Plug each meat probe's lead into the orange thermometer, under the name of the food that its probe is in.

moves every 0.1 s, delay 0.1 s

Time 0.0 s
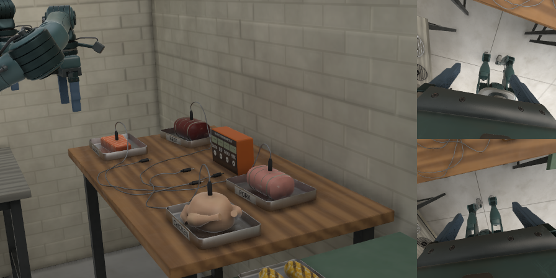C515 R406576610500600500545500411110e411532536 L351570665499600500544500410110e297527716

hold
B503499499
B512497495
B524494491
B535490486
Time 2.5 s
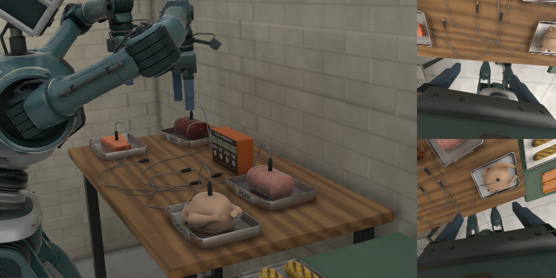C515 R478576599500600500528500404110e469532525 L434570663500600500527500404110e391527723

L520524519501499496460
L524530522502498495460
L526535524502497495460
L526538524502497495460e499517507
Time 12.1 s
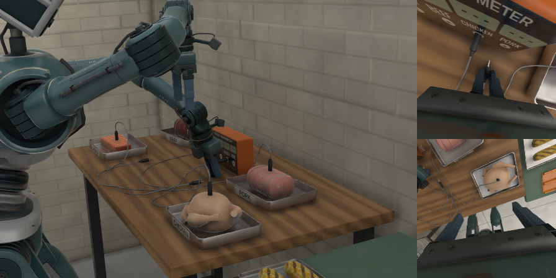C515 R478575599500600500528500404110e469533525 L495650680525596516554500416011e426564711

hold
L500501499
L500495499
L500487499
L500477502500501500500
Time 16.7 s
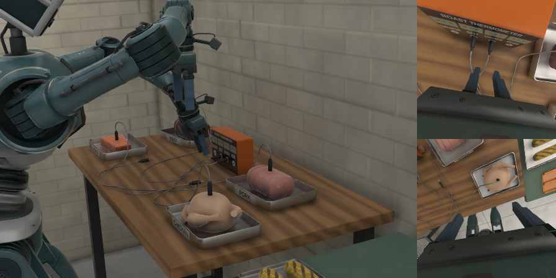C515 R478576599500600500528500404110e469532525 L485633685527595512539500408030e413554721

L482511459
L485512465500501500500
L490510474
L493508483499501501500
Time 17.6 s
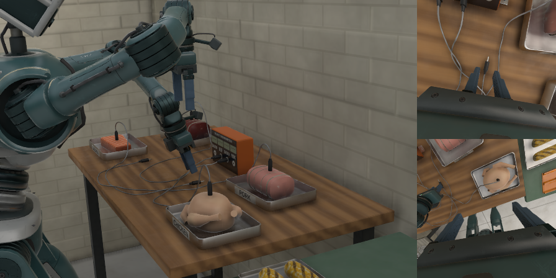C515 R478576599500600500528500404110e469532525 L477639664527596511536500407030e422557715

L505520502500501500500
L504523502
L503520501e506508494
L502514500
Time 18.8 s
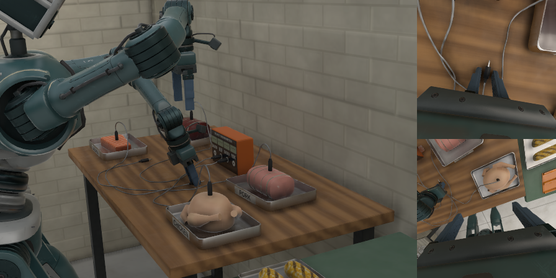C515 R478576599500600500528500404110e469533525 L479650665528595511535500406020e424562713

hold
hold
L500499500
L500492500
L501480502
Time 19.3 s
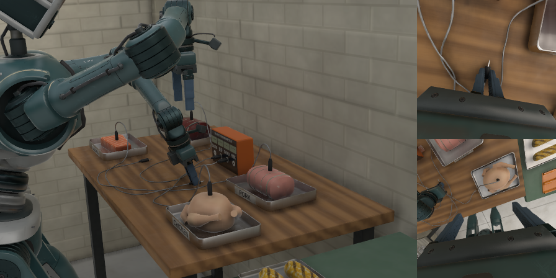C515 R478576599500600500528500404110e469533525 L479650665528596511535500406011e424562713

L500470504
L501471515500499500500
L503479530
L504489541500499500500
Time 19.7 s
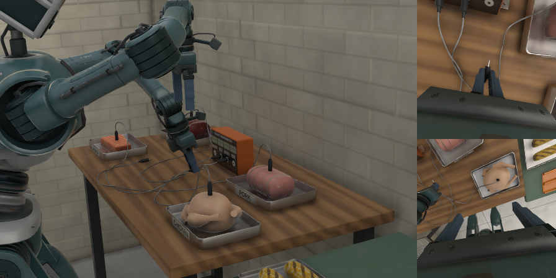C515 R478576599500600500528500404110e469533525 L479639668528595511536500407011e420556716

L504496545500498500500
L504499546e480500514
L505500546500498500500e480499513
L504501546e482502511
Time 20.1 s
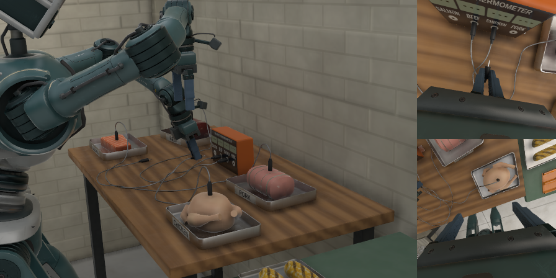C515 R478575599500600500528500404110e469533525 L480636687528595511537500407011e410555723

L504501546501499500500e484503509
L506504540501499500500
L508511529
L508515518500499500500
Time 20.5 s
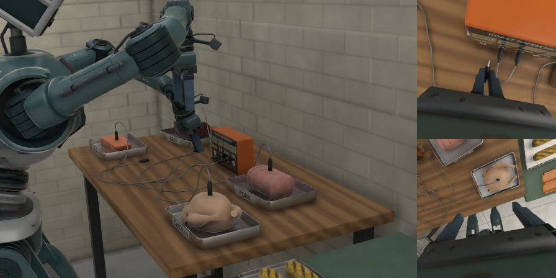C515 R478576599500600500528500404110e469532525 L482637707527595512539500408011e403556727

L506513508
L504508503
L502503500
hold
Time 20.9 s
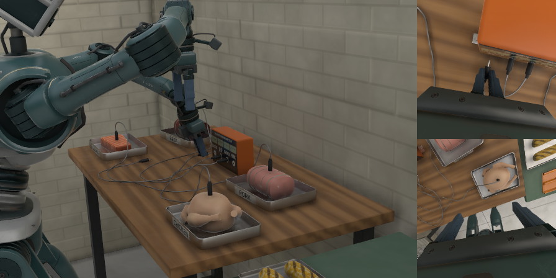C515 R478576599500600500528500404110e469532525 L485642712527596512540500408011e405559727

hold
L500500500
L502500501
L505500502500499500500
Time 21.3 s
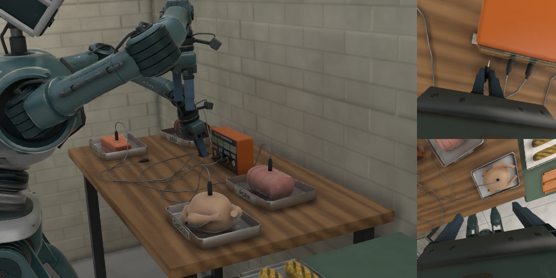C515 R478576599500600500528500404110e469532525 L485643712527595512540500408011e405559727

L507500502
L508500503
L509500504
L510499505
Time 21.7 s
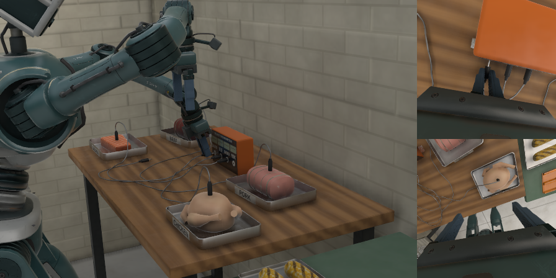C515 R478576599500600500528500404110e469532525 L488643713527596512541500409011e407560726

L513500505
L514500506
L513500506
hold
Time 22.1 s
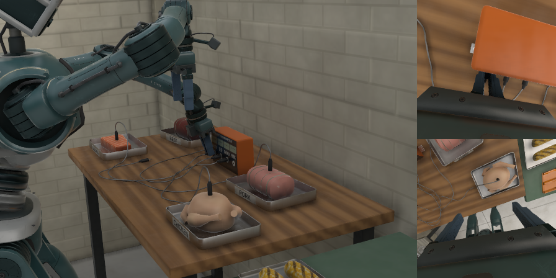C515 R477575598500600500528500404110e469532525 L491642714525596512541500409011e410561724

L506500503
L501500500
L498500499
L498500499
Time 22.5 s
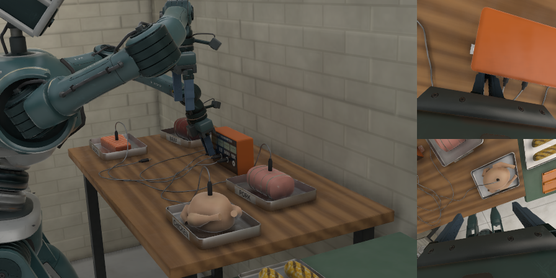C515 R478576599500600500528500404110e469532525 L491643714527596512541500409011e409560725

hold
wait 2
L498500499500500500519
hold
hold
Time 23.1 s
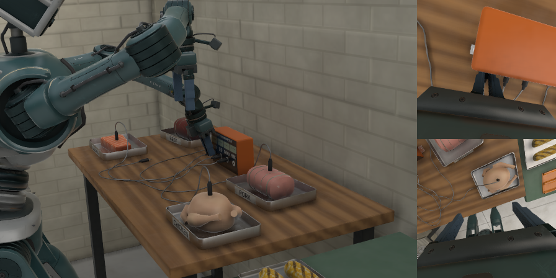C515 R478576599500600500528500404110e469532525 L491643714527595512541500409014e409560725

hold
hold
L500500500
L499495499
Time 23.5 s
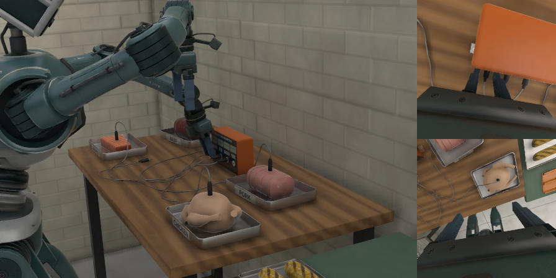C515 R478576599500600500528500404110e469532525 L490643714527595512541500409030e409560725

L496487498
L489480499
L479477502
L468482506500499500500e468490514
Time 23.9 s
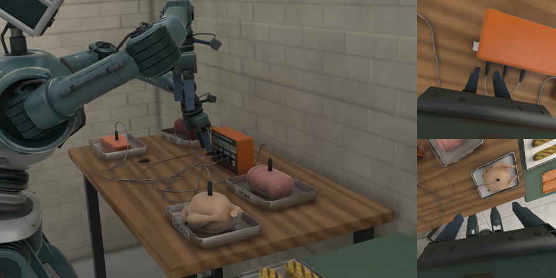C515 R478576599500600500528500404110e469532525 L485635714528595512541500409030e403557728

L460493510e461493515
L456500513
L455502513
L455502513500499501500
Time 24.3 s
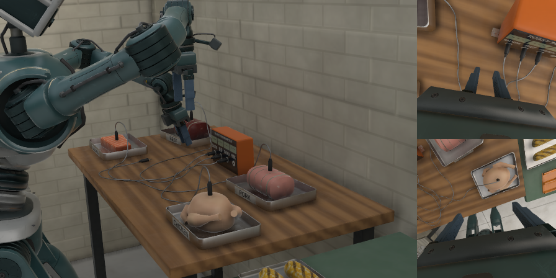C515 R478576599499600500528500404110e469532525 L466633719528595512542500409030e383557734

L455503514
L455505514
L455507513
L458509512500499500500
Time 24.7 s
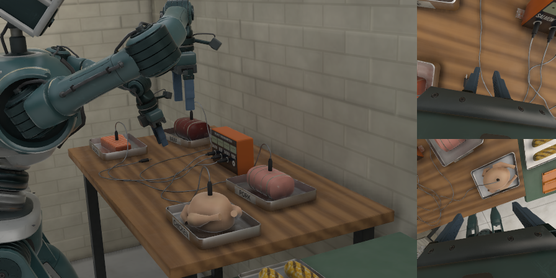C515 R478576599500600500528500404110e469532525 L446635724527595513542500409030e361562735

L463510511
L471510509500499501500
L480508506
L489505504
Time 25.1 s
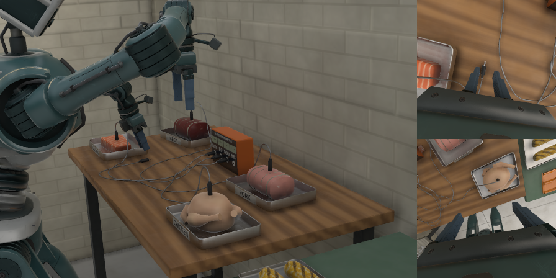C515 R478576599500600500528500404110e469532525 L434638728527595513544500410030e348566732

L495502502
hold
hold
L502510499500499500500
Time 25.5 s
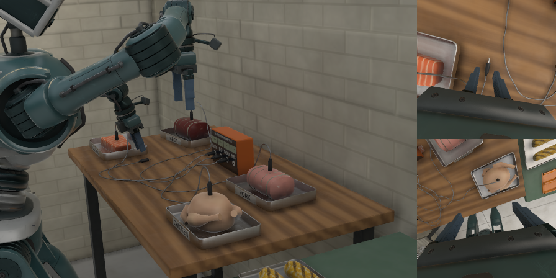C515 R478576599500600500528500404110e469532525 L432639728527595513544500410030e345567731

L504520499500498500500
L504522500
L503520500500499500500
L502514500
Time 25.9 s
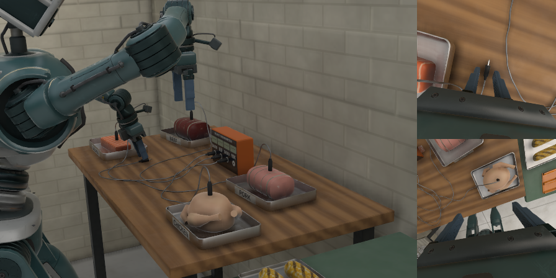C515 R478576599500600500528500404110e469532525 L434648728526595514546500411030e351566733

L500509500
hold
hold
hold
L500503501500500500471
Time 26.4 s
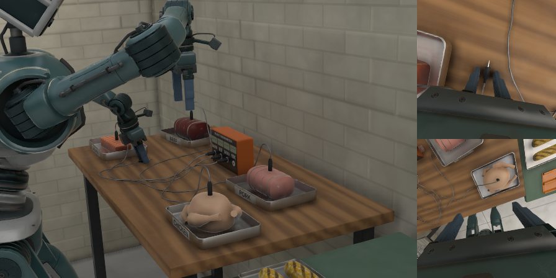C515 R478576599500600500528500404110e469532525 L434650728527595514546500411030e352566733

hold
hold
L500503500
hold
